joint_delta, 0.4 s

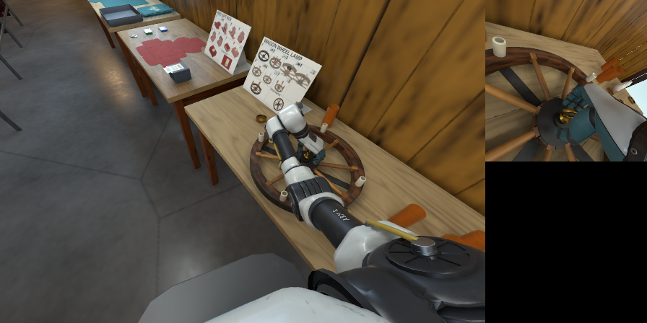R joints 37 15 53 -23 -105 113, 477 -466 874, 3 -1 -100, -59 -81 -1, 47, tips 15 15 124, 22 77 125, 5 77 125, -13 76 122, -28 79 110. Torso joints 407. Base. Camera 68 -30 1503, 58 -21 -78, -34 -94 0

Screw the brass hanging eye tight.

R519509509498469460499t500501500i500501500m500500500r500502500l500501500 B500500500
